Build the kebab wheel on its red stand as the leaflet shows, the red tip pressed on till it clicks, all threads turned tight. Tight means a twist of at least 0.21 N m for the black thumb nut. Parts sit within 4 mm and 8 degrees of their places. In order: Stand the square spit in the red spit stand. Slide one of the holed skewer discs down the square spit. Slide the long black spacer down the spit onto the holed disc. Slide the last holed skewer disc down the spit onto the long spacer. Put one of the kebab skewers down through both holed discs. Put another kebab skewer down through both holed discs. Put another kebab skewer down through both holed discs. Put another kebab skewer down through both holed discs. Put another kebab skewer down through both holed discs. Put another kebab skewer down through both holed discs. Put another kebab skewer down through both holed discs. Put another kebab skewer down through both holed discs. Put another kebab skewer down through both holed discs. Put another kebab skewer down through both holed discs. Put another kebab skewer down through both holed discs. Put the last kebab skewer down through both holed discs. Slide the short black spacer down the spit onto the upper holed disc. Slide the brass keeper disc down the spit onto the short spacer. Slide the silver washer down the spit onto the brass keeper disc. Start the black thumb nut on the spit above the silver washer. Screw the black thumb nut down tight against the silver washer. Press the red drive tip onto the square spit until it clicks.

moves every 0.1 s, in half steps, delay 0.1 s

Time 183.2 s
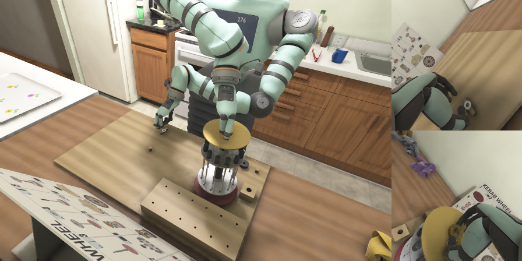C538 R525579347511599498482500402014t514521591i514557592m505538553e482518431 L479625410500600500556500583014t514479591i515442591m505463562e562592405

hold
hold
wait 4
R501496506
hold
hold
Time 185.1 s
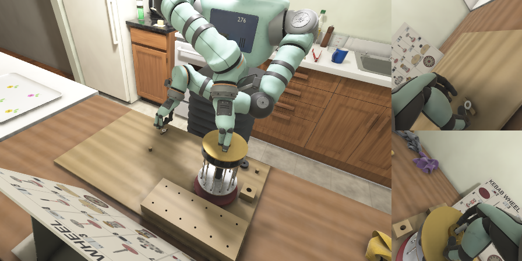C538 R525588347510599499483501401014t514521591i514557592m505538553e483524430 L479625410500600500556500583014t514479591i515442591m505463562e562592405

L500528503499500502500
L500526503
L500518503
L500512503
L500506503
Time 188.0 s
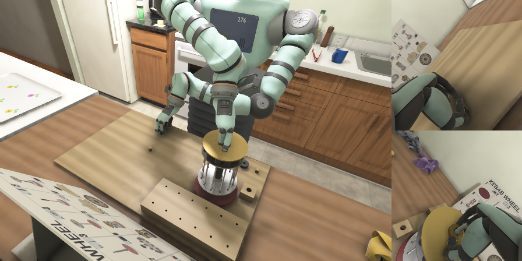C538 R525588347510599499483501402014t514521591i514557592m505538553e483524430 L479632410499600500556501583005t515474590i515450591m505463555e563593405

R500500503t500500501i500499500
Rt500499500i500501500
Rt500498500i500502500
Rt500497500i500502500
R499496502t499496500i499503500
R499486502t498492500i498508500m500499503
R496476505t499494500i499508500m500499506
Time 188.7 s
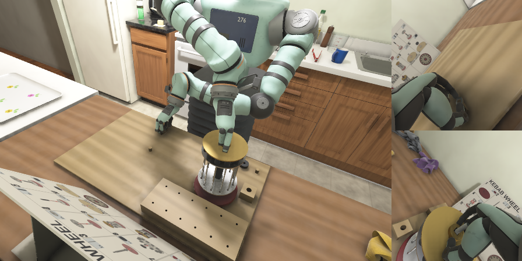C538 R525588347510599499483501402019t514518591i514559592m505538553e483524430 L479632410499600500556501583005t515474590i515450591m505463554e563593405

R479474512500502490500t500497500i500504500m500499506
R457480517498504479500m500500505
R438498523497504470500m500500504 L500494503
R430514527497504468500t500501500 L499488502500500497500
R428522529498506466500 L499482502t500496499i501504499m500499500
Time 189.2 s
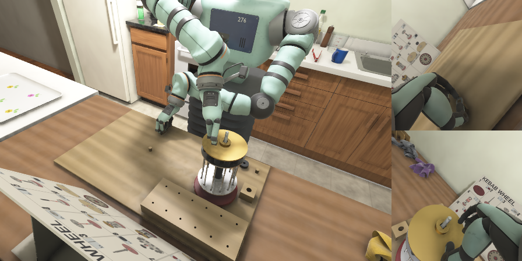C538 R517584350523597497481502402027t513512591i514566592m505537561e470521433 L479632410499600500556500583005t515474590i515450591m505463554e563593405

R428524529498506466500 L500480503t500497499
R431524528498504466500 L502484504t499498499i500503499m500500501
R432526527498504466500 L504484501m500500502
R432526527498506466500 L511468488e506490485
R432526527498506466500 L522448474e514486475
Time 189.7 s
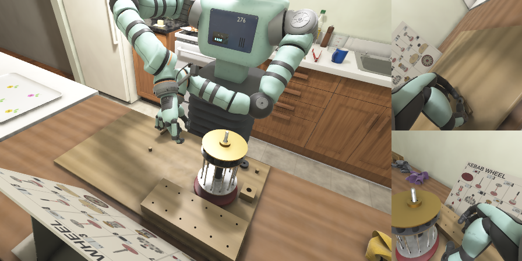C538 R497592358555583492477506403026t513513591i514566592m505537562e441536448 L480627410500600500556500583005t514474590i515450592m505463556e563592404

R434526525498504466500 L538438453500498500500e528488469
R439526524498504469500 L550438437e540488463
R452520521498504476500 L556438429500496500500e544484461
R468512516498504483500 L557438428t501496499i501504498
R486504509498502489500 L557438431498496499500
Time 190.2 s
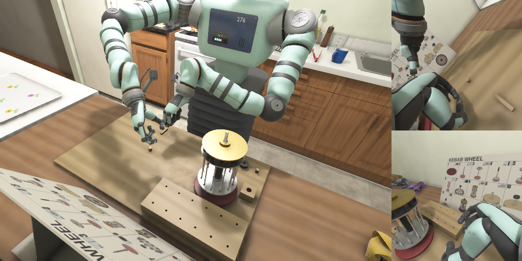C538 R481598363574566488475510404026t513513591i514566592m505537562e432549459 L489613396500600500554500584005t514474590i515450592m505463556e572589396

L557438431m500500499
L556438429i501505498
L556438429501496498500
L556438429t500495498m500500499
L555438431498496499500
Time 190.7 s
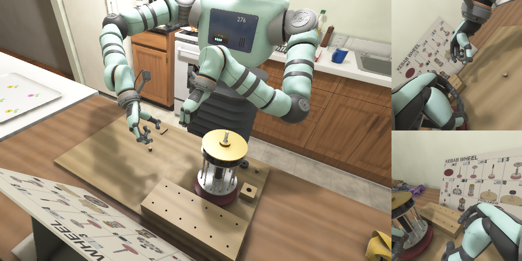C538 R479598364577562486474511404026t513513591i514566592m505537562e431553462 L504596376500600500552500585005t514474591i516451592m505463555e584583387

L555438431
L555438431500496500500
L556438429500496500500
L552442434
L543468450498498499500
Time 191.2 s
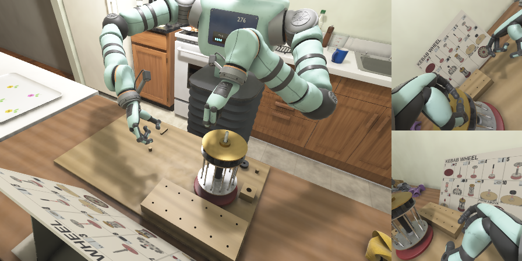C538 R480598364577562486474511404026t513513591i514566592m505537562e431553462 L518580356500600500549499587005t514474591i516451592m505463555e595572380

L531494466
L515506484
L504506498
L499502502
hold
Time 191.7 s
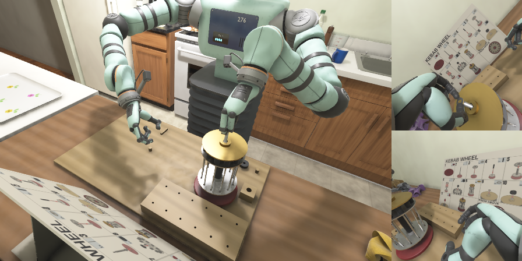C538 R480599364577562486474511404026t513513591i514566592m505537562e431553462 L525577347501600500549500587005t514474591i516451592m505463555e600570379

hold
hold
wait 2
R503498502
hold
R502496501
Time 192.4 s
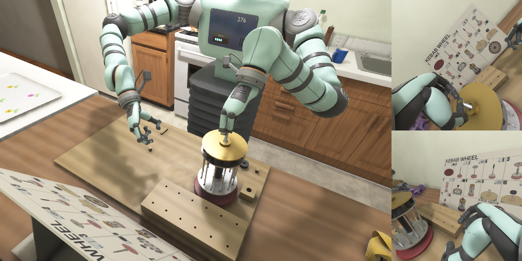C538 R480599364577562486475511404026t513513591i514566592m505537562e431553462 L525577347501600500549500587005t514474591i516451592m505463555e600570379

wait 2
L502500504500500503500
L503502502502500504500
L502506501500500503500
L502508501
hold
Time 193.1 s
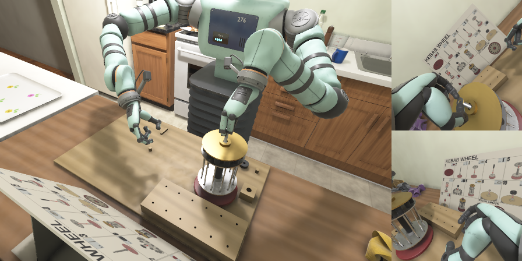C538 R480599364577562486474511404026t513513591i514566592m505537562e431553462 L525579347499600501549500587005t514474591i516451592m505463555e600572380

L500498503
hold
hold
L501512506496500502500
L501526506493500502500
L501528506492500501500
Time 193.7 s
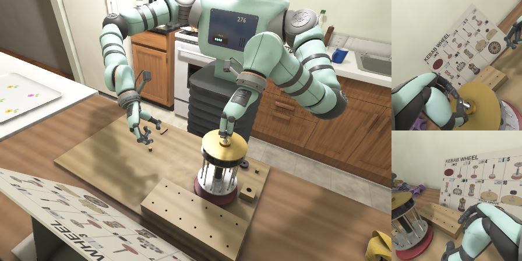C538 R480599364577562486475511404026t513513591i514566592m505537562e431553462 L525582347498600499549502587005t514474591i516451592m505463555e602575381

L501522506492500501500
L501512506
Lt500496498
Lt500497499i500503498m500500501
hold
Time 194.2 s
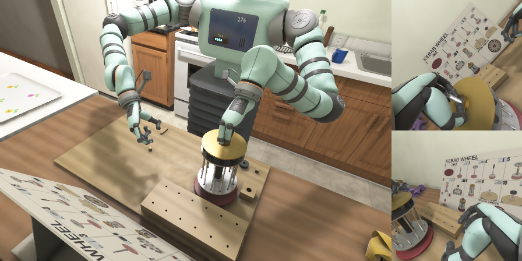C538 R480598364577562486474511404026t513513591i514566592m505537562e431553462 L525586348497600494549506587005t514474591i516451592m505463555e603578383

Lm500500502
hold
L502498501
hold
hold
hold
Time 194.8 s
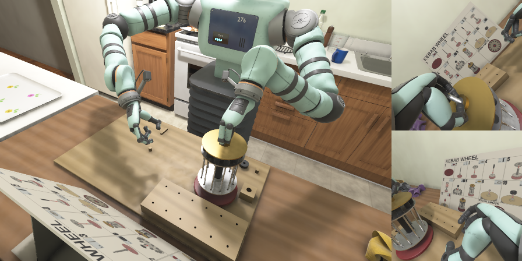C538 R480599364577562486474511404026t513513591i514566592m505537562e431553462 L525586347497600494548506587005t514474591i515451592m505463556e603577383

Lt500499499i500502499
L500500503t500500501i500501500
Lt500501500i500499500
Lt500502500i500498500
Lt500503500i500497500
Lt500504501i500496500
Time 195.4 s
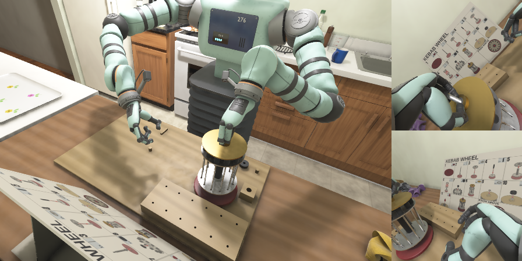C538 R480598364577562486474511404026t513513591i514566592m505537562e431553462 L525586347497600494548506587005t514474590i515450592m505463557e603578383

Lt500506501i499493500m500500502
Lt500506501i499493500m500501504
Lt500505501m500501504
Lt500504501i500499500m500500503
Li500501500m500500502
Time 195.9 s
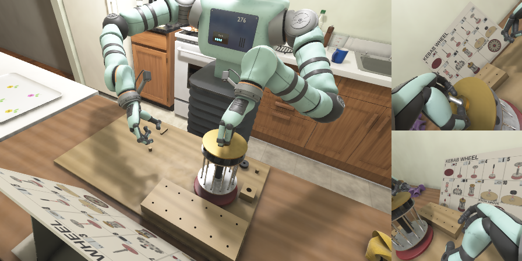C538 R480599364577562486474511404026t513513591i514566592m505537562e431553462 L525586347497600494548506587014t514480590i514442591m505464560e603578383

hold
Lt500501501m500500501
hold
L502488501
L502472501
L500468503t501498500
L500480503t501497500
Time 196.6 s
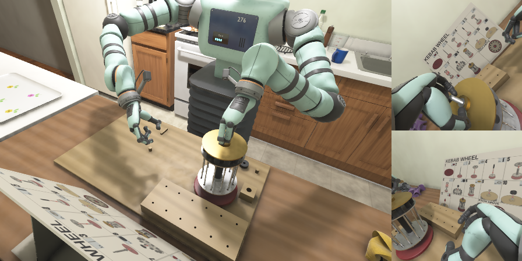C538 R480599364577562486474511404026t513513591i514566592m505537562e431553462 L525584347497600494548506587016t514481591i514443591m505463562e603576382

L500492503
hold
hold
Li500500501
Lt500503505i499494508m500500508
Lt499515512i500482513m499494525
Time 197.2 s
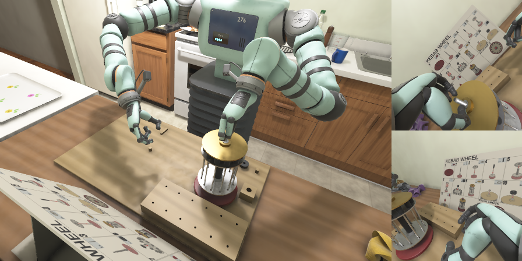C538 R480599364577562486474511404026t513513591i514566592m505537562e431553462 L525582347497600494548506587013t515478591i514442592m505463562e602575381

Lt499526512i501476511m498471539
Lt499527507i504476504m499453533
Li503488500m499458517
Lt499508499i503494499m500474503
Lt499503499m500487500
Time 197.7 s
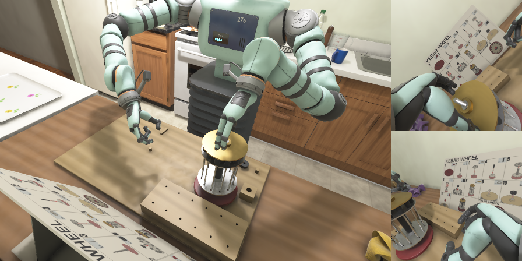C538 R480599364577562486474511404026t513513591i514566592m505537562e431553462 L525582347497600494548506587080t514509604i517413605m503420606e602575382

hold
hold
hold
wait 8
L500488503t500493501i500507501m500502499
L502476504500498500500t500487501i500512501m500508499
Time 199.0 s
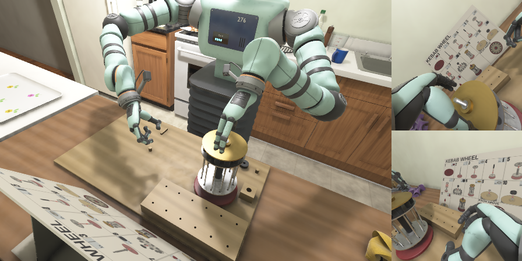C538 R480599364577562486474511404026t513513591i514566592m505537562e431553462 L525582347497600494548506587081t513510603i518411604m503411606e602575382

L510454510500494500500t500485501i500515501m500512500
L520436520503488500500t500487500i500512500m500513500
L535456536503480500500t500489500i500511500m500513500
L550488550503470500500t500493500i500505500m500511500
L558514556506466499500t500496500i500504500m500505500e548474499
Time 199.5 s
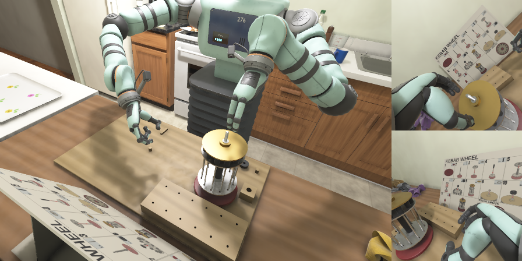C538 R480599364577562486475511404026t513513591i514566592m505537562e431553462 L531572353498600495537505593049t513491604i518431605m504428605e604568378

L558532556506466499500i500501500m500499500e556462499
L556546555504466498500t500494500i500504500m500499500e557452501
L553554553507466498500t500499500i500501500m500502500e552452501
L543560545507472498500t500498500i500502500m500502500e535468504
L534562535504480498500t500502500i500499500m500503500
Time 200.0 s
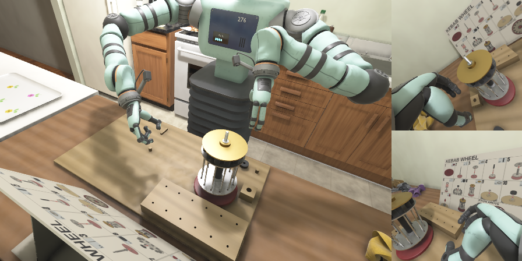C538 R480598364577562486474511404026t513513591i514566592m505537562e431553462 L546583367499600498507502600041t513486604i518435605m504431605e619557378

L523554522503488500500
L514548515503492500500m500501500
L507540510
L504534505
L500530503
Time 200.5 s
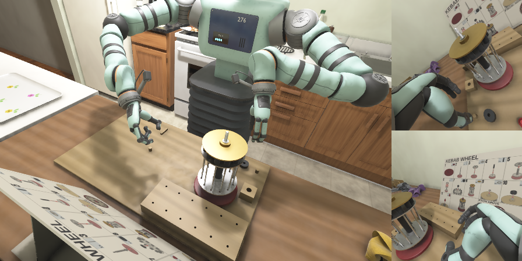C538 R480599364577562486474511404026t513513591i514566592m505537562e431553461 L550597371500600500498500600041t513488604i518434605m504433605e623561381

L500528503
L500526503
L500526503
L500526503e498528513
L500526503e500538517
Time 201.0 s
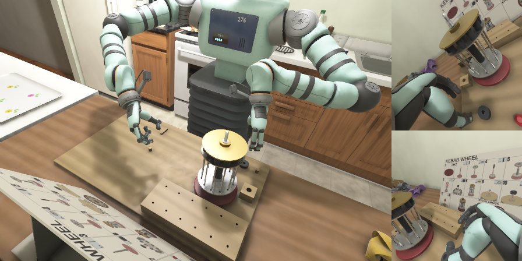C538 R480599364577562486474511404026t513513591i514566592m505537562e431553461 L551606371500600500498500600042t513488604i518434605m504433605e624567383

L500526503e500534517
L500526503
L500526503
L500526503
L500526503
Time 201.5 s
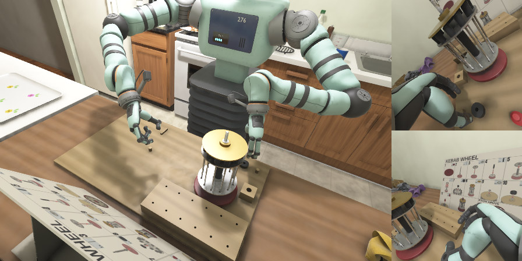C538 R480599364577562486474511404026t513513591i514566592m505537562e431553462 L551614371500600500498500600042t513488604i518434605m504433605e625575387

L500526503
L499526502
L500526503
L500524503
L500522503
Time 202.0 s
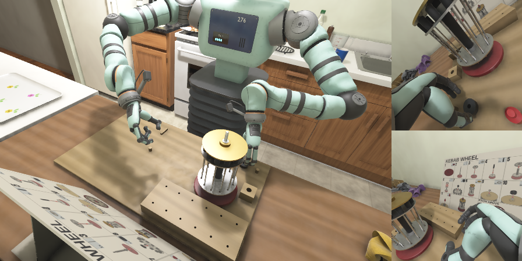C538 R480599364577562486474511404026t513513591i514566592m505537562e431553461 L551622371500600500498500600042t513488604i518434605m504433605e625578390

L500512503
hold
hold
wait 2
L500510500t500495500i500505500m500505500
L501520498500498500500
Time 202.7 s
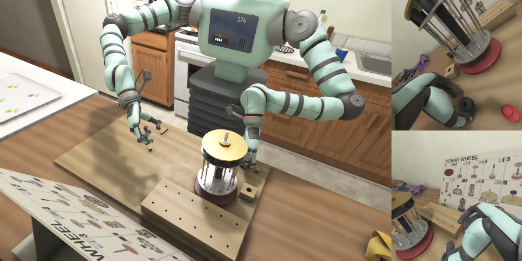C538 R480599364577562486474511404026t513513591i514566592m505537562e431553461 L550625371500600500498500600041t513488604i518434605m504433605e625580391

L500520500t500495500i500505500m500505500
L500514500t500496500i500505500m500505500
L499506502t500496500i500505500m500505500
Lt500496500i500505500m500505500
Lt500501500i500501500m500505500
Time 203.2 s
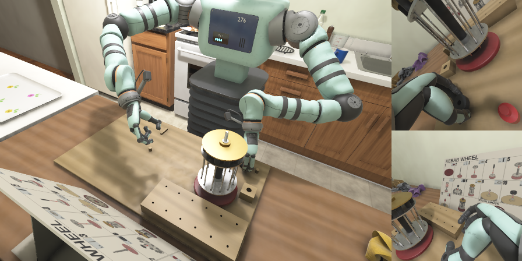C538 R480599364577562486474511404026t513513591i514566592m505537562e431553461 L550630371500600501497500600027t513481605i518442606m504442605e625581392

Lt500498500i500502500m499500500
Lt500493499i500504499m500500499
L502492501t500491498i500505499
L502470501m500501499
L500442503t501492499i499506499m500503500e498478486
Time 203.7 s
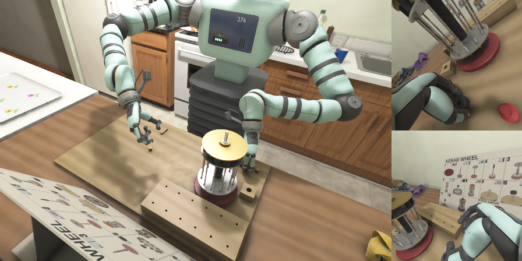C538 R480599364577562486474511404026t513513591i514566592m505537562e431553461 L551628371500600501497499600025t512480604i518443606m503442605e625581392

L500416503t501492499e497468478
L499400502i499507498e492460471
L496394499498498499500t501491498e485452464
L492392494498496499500e477436458
L481398486500490500500e464408448
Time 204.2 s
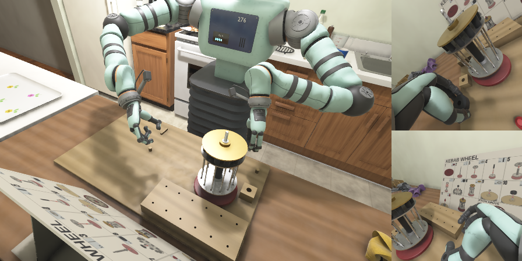C538 R480599364577562486474511404026t513513591i514566592m505537562e431553461 L550604370500600500496500600025t512480605i517443605m503443605e623572386

L472402477500484500500e457378445
L461410466501476498500e442366451
L451418458501470498500e429372464
L446430452500468500500e426388479
L443440449499466502500e424402491
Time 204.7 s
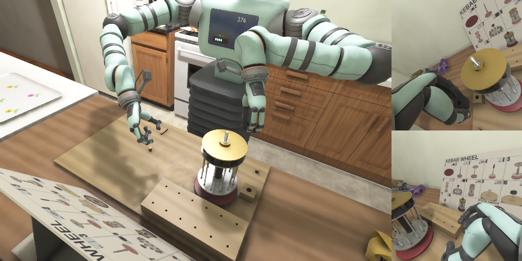C538 R480599364577562486474511404026t513513591i514566592m505537562e431553461 L540581361501600500476500597025t512480605i517443605m503443605e610541373

L441446448499466502500e416412499
L445452451499468502500e414426508
L458476463499476502500e431456508
L471500476499484502500e455492503
L487506488e474502501
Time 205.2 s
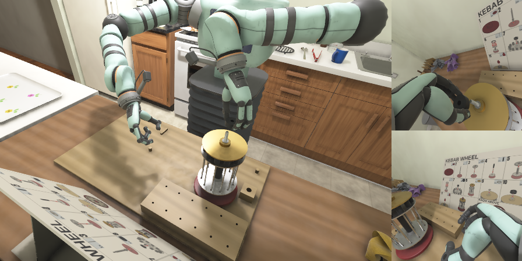C538 R480599364577562486475511404026t513513591i514566592m505537562e431553462 L526572348500600500449500586025t512480605i517443605m503443605e589519374

L500510497e491510498
R505498504
hold
hold
hold
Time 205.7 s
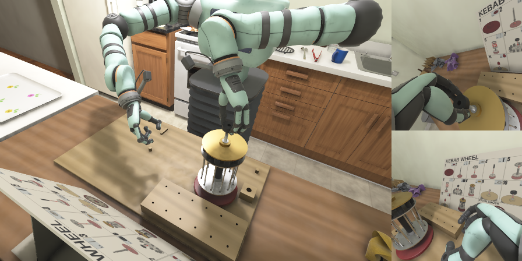C538 R480599364577562486475511404026t513513591i514566592m505537562e431553462 L525573347500600500448500585025t512480605i517443605m503443605e587519374

L499502504500500497500
L498504503499498494500
L498508503499500494500
L500512503
L503508502500500500500
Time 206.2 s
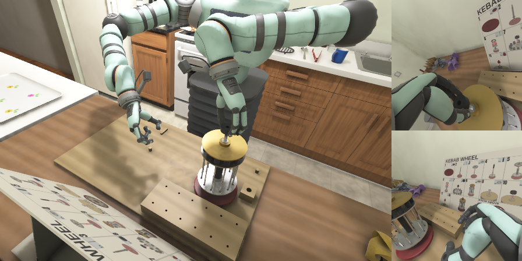C538 R480599364577562486474511404026t513513591i514566592m505537562e431553462 L524575347503600500448502585025t512480605i517443605m503443605e585520374

hold
hold
hold
L500514503500500503500
L502528501502500504500
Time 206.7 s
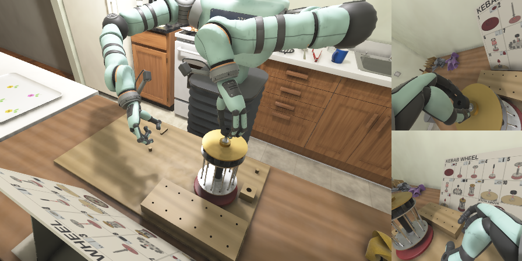C538 R480599364577562486475511404026t513513591i514566592m505537562e431553462 L524577347503600500448502585025t512480605i517443605m503443605e585521374

L503520502
hold
hold
hold
L502498501500546500500t502490498m500504499
L502498501502592501500t502489497i500508498m500504498
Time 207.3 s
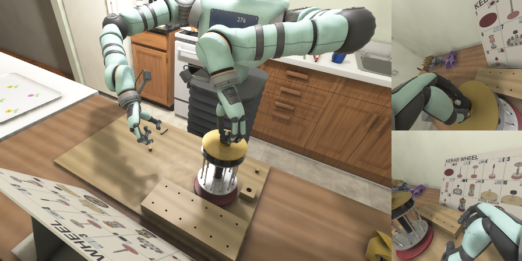C538 R480599364577562486475511404026t513513591i514566592m505537562e431553462 L525581347501600501448500585025t512480605i517443605m503443605e585523373

L504498501502608501500t501488497
L504498501500610503500
L503496502500612503500
L500496503502612501500
L499496502500612503500
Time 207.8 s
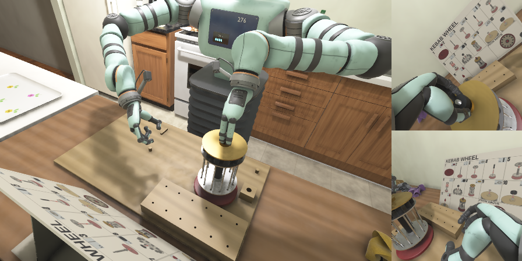C538 R480599364577562486474511404026t513513591i514566592m505537562e431553462 L525581347501600501540498592024t514480604i518443605m503444605e608537373

L500496500500612503500
L502496501500610503500t499488497
L502496501500610503500
L500496500502610501500
L499496502502610501500
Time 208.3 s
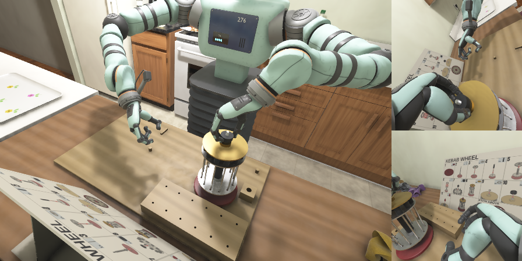C538 R480599364577562486474511404026t513513591i514566592m505537562e431553462 L525581347502600500599498512024t514480604i518443605m503444605e615544375

L499496502502610501500
L498496503502602501500
L498494503499564502500t498489498
L500494503498524499500
hold
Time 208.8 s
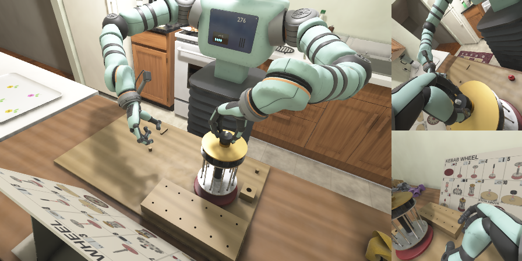C538 R480599364577562486475511404026t513513591i514566592m505537562e431553462 L524581347500600501572500431024t514480604i518443605m503444605e596547372

L502496504500500500500
hold
Lt500491498i500506499m501502500
L500496503498506499500t500497500i500502500m500501500
L500496503498512499500t500501500i500499500m500499500
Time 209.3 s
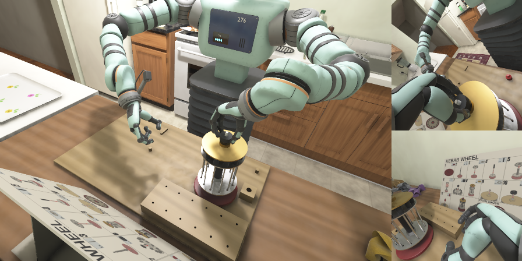C538 R480599364577562486474511404026t513513591i514566592m505537562e431553462 L525581347501600501570500429024t512480605i518443605m503444605e596546372

L500496503500512500500t500501500i500499500
L500496503500502500500t500502500i500498500m500498500
L502498504500458500500t500502500i500498500m500497500
L502498504498414499500t500504500i500496500m500495500
L503496502498394499500t500503500
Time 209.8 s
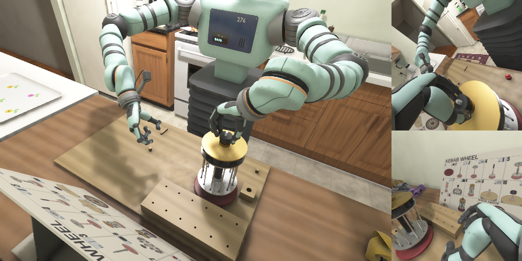C538 R480599364577562486475511404026t513513591i514566592m505537562e431553462 L524581347501600500575499434030t513483605i518440606m503441605e597547372

L503496502499390502500t500501499
L502496504499390502500
L499496504499390502500e538474509
L498496503499392502500
L498498503499392502500
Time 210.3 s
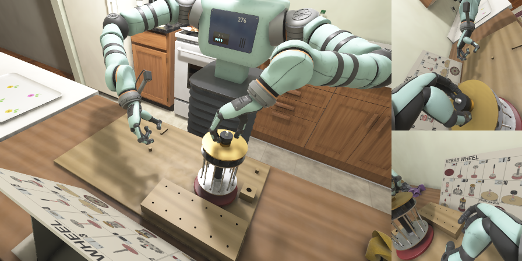C538 R480598364577562486474511404026t513513591i514566592m505537562e431553462 L525581347502600501596498529035t513485604i518437606m503437605e616542375

L499496502497390500500
L499496502498390499500
L499496502498390499500
L499496502498390499500
L500496503497390498500
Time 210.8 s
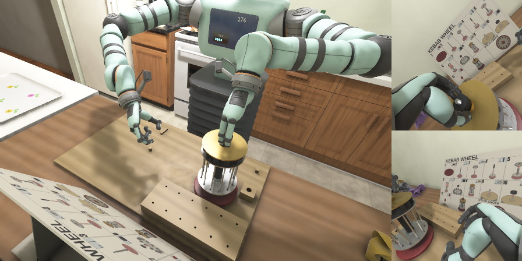C538 R480599364577562486474511404026t513513591i514566592m505537562e431553462 L525581347501600501525498597035t513485604i518437606m503437605e606535372

L500494503497398498500
L500494503497436498500
L502494504500476497500
hold
hold
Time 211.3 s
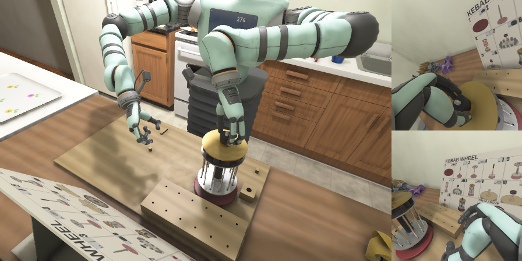C538 R480599364577562486475511404026t513513591i514566592m505537562e431553462 L524581347501600500457501590035t513485604i518437606m503437605e588525373

L502498501
hold
L500498503499496502500t500495500i500507499m501505500
L501498506500490503500
L501498506500490503500m500505500
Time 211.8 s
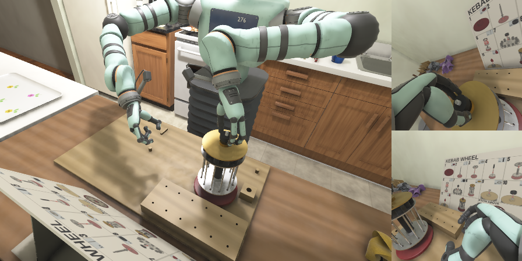C538 R480599364577562486474511404026t513513591i514566592m505537562e431553462 L525581347501600500455501590033t513484604i518438606m503438605e588525373

L500498503499490502500t500501500i499500500m500505500
L500498503500492500500m499500500
L502498504500494500500t501496500i500503500
L503498502500520500500t501491499i500505499m500500499
L502498501500568500500t500495499i500503499
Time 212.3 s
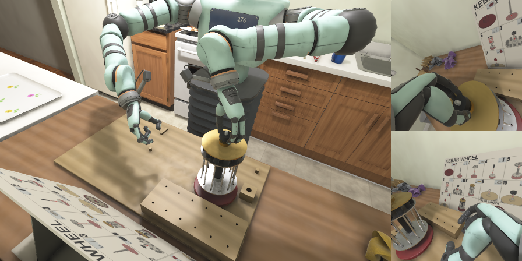C538 R480599364577562486474511404026t513513591i514566592m505537562e431553462 L524581348500600500448500585028t513482604i518441605m503442605e586524373

L502498501502600501500t500496499i500504499m501503499
L506496502499608502500t499496499i500505499
L506496502499610502500t499494499
L502496501499612502500t499493499i499505499m500503500
L499496502499612502500t499491499i499505499
